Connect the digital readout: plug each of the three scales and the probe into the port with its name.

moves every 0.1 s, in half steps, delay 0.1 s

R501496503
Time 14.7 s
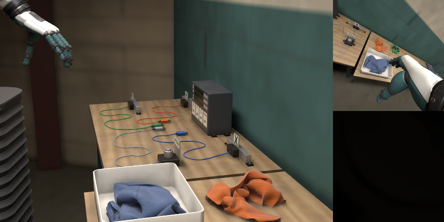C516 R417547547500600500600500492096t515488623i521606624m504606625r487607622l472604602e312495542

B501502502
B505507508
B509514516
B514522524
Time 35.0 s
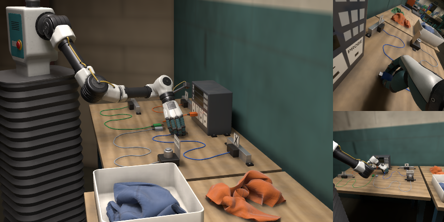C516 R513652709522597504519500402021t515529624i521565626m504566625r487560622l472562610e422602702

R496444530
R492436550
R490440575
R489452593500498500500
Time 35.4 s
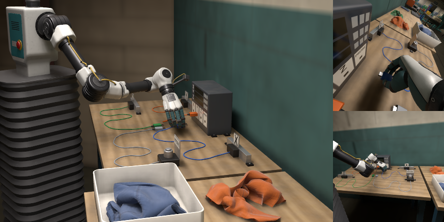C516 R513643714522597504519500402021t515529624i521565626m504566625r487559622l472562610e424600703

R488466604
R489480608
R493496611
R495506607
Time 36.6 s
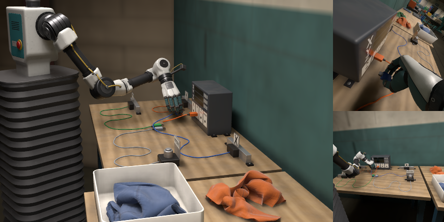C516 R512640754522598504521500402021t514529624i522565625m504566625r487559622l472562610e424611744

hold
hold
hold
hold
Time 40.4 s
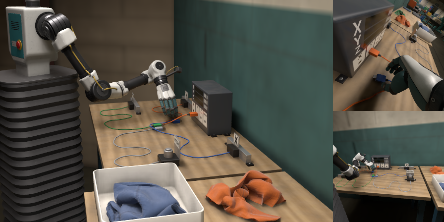C516 R506643753521598504521500402038t515520624i521573626m504573625r487574622l472576609e420614741

hold
hold
hold
R510522502500486500500
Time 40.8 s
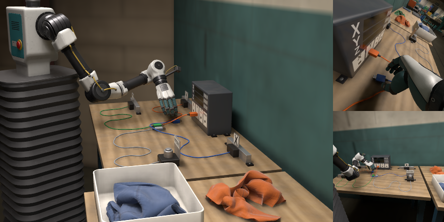C516 R506642753522597504521500402038t515520624i521573626m504573625r487574622l472576609e419614740

R521546504500476500500
R516548502500474500500
R506530499500480500500t500507500i500494500m500495500r500494500l501494500
R500514500500488500500
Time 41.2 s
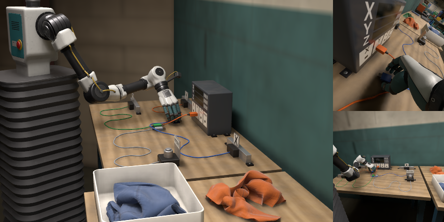C516 R509650753521598508535500406038t515520624i521573626m504573625r487574622l472575609e418615739

R498506501500494500500t500506500i500494500m500495500r500494500l500494500
Rt500505500i500494500m500495500r500494500l500495500
R496500502500498500500t500505500i500494500m500495500r500494500l500495500
Rt500500499i500499500m500495500r500494500l500495500
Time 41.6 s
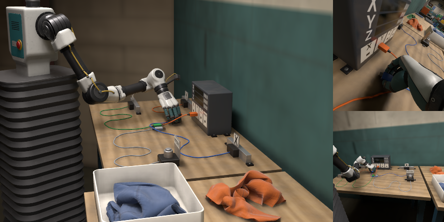C516 R509652753520598508539500408024t515527625i522566626m504566625r487565622l472567609e417615737

Rt501506498i499496498m500499499l500495500
Rt501514496i499493497m500499498
Rt502519494i499490497m500498498
Rt502518495m500496499r500499500
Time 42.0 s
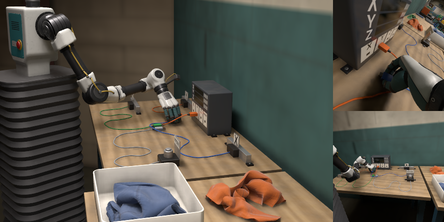C516 R509652753520598508539500408022t515529624i521565625m504566625r487561622l472562609e417616737

Rt502516496
R498492501502504499500t501515496i500489497
R498480501502510499500
R498466501500514500500
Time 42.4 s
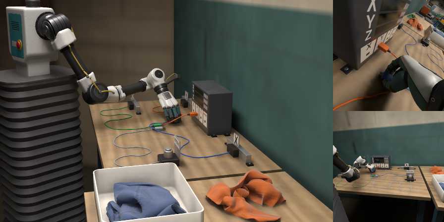C516 R509652753520598509538501407021t515530624i521565626m504566625r487560622l472561609e417615737

R496452500500514500500
R498448501499516498500
R505452502499516498500
R511466504500512500500
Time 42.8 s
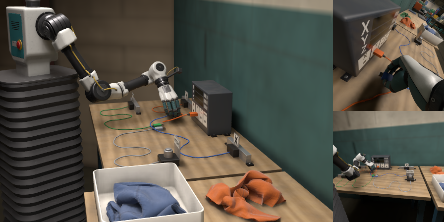C516 R509643753522597506527500404021t515530624i521565626m504566625r487560622l472561609e420614739

R514482502500508500500
R510494502500506500500
R505498502
hold
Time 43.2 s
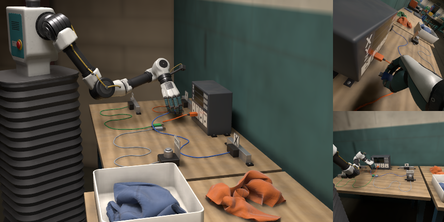C516 R512641754522597505522500402021t515530624i521565626m504566625r487560622l472561609e424612743

hold
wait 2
R520496504496502502500
R540494511494504501500
R545494513496504500500m501494498
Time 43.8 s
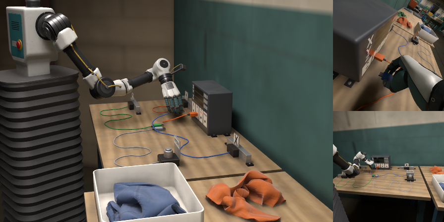C516 R513641754522598504521500402021t514530624i521565626m504566625r487560622l472561609e425611744

R537496510
R528496505
R519494503
R512494503500502500500
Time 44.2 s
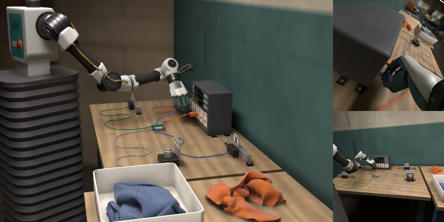C516 R522641756521598502520498402021t514530624i522565626m504566625r487560622l472561609e431605751

R511494504500504500500
hold
hold
hold
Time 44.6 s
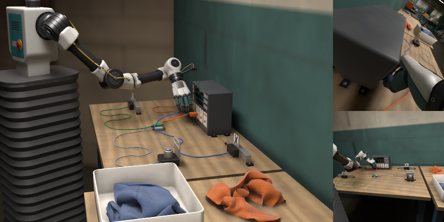C516 R524640756521598501518498402021t513530624i521565626m504566625r487560622l472561609e434603753

R510496507499506498500t504519494i499487496m500493497
R517494510499512498500t506530488i499481494m500489496
R522494514501516497500t508535484i499479492m500488495r500499499
R521494517501518497500t508536484i499478492m500487495r501497499
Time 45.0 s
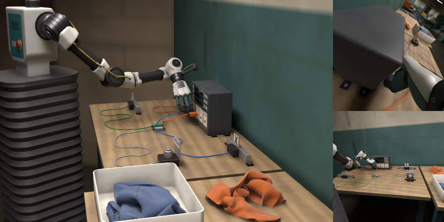C516 R525640757521598500514497401021t512530624i521565626m504567625r487561622l472561609e435600756

R525492522501518497500t508536483m501488495r501493497l500499500
R526492523503518497500
R526492523503514497500
R522492521503504497500t509534484i499476491r502493498
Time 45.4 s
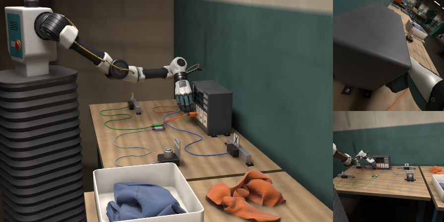C516 R527640758520598497500497400020t510533623i521566626m504569626r486563622l472561609e441592763

R521492517503486497500
R521492512503476497500
R520492515503488497500
R518490516503500497500
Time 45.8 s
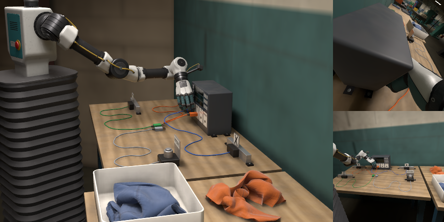C516 R527640758520598498504497400019t509534623i522566626m504570626r486564623l472560609e440593762

R512492512503498497500
R504492505503488497500
R495494498503478497500
R489496494502474499500
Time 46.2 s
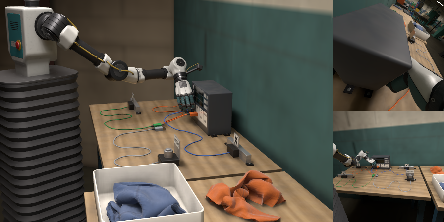C516 R527640758521598498506497400020t510533623i523566626m504569626r486564623l472560609e439596760

R489496494502480499500
hold
R495496498500498500500t504536483m500488496r500497499
hold
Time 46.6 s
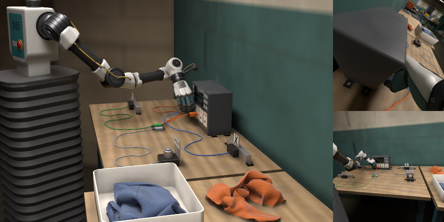C516 R526641757522598502519498402020t515532624i523566626m505567625r488559621l472560609e435602754

hold
Rt501519493i498488496m500494498r500499500
R494492496t500501500i499500500m500500499r501500500
R489486494t500498500i500502500m500502500r500502500l500502500
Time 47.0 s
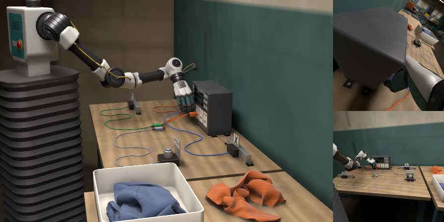C516 R526640757522598502519498402020t514531624i523566626m505567626r487559622l472560609e435602754

R481478491t500497500i501504500m500504500r500505500l500505500
R469472481t500491499i500509499m500509500r500514500l499514500
R460470470502500499500t500491500i499506500m500505500r500511500l500511500
R445478457t500494500i498503500m499501500r500508500l500508500
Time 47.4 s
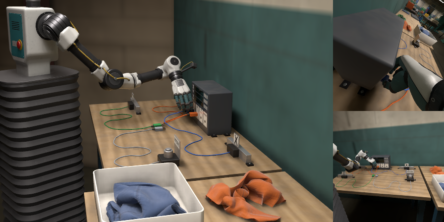C516 R523637755522598502518498402031t515526624i523571626m505572625r488566622l472567609e433604751

R434486446t500499501l501503500
R426494439t500501500i499499499r500501500
R426500437
R426508437
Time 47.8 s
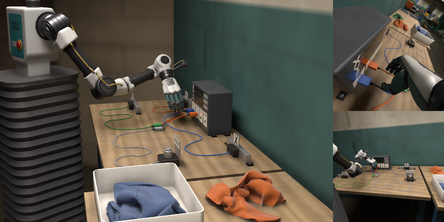C516 R511635745522597503519498402038t515520624i521574626m504573625r488574622l472575609e425610735

R428512438
R427516441503500501500
R429520444
R438520455
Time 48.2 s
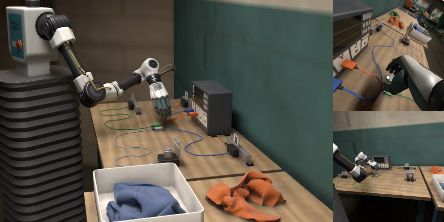C516 R496637732522597503519499402037t515521624i521573625m504573625r488574622l473575609e416610712

R451518469
R469512485
R482508495
R493502499
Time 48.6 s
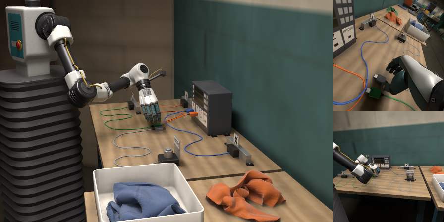C516 R486642724522597504519500402037t515521624i521573625m504573625r488574622l473575609e410605696

hold
hold
R499498503
hold
hold
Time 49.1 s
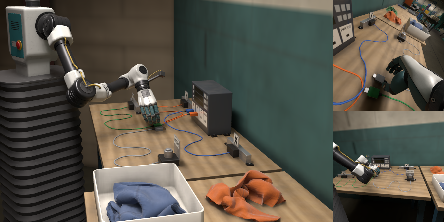C516 R485642724522598504519500402037t515521624i521573625m504573625r488574622l473575609e409604695

hold
hold
R502498504
hold
R500498504
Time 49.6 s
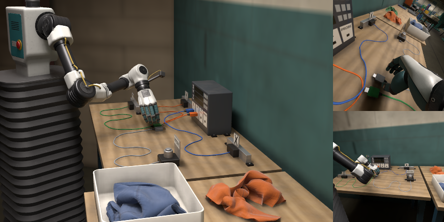C516 R485642724522598504519500402037t515521624i521573625m504573625r488574622l473575609e409605695

hold
hold
hold
R512522503500502500500t500502500m500499500r500498500l500499500
R523546507500504500500t501507499i500497500m500498499
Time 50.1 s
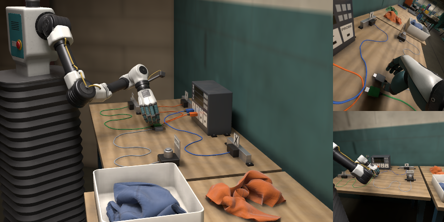C516 R485643724522598504519500402037t515521624i521573625m504573625r488574622l473575609e409605696

R519548509t500502500i500499500m500499500
R507530506501502497500t501507499i500496500m500497500r500495500l500495500
R501514502t500502501i500496501m500496501r500495500l500495500
R497508499i500496500m500495500r500495500l500495500
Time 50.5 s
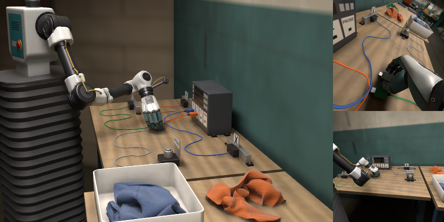C516 R489651725522597504517500401031t515525624i521571625m504571625r488570622l473573609e408610703

R498502501t499502501i500495500m500495500r500495500l500495500
Rt499504500i500494500m500494500r500495500l500495500
Rt499500500i500498500m500498500r500495500l500495500
Rt501507498i500498499m500499499
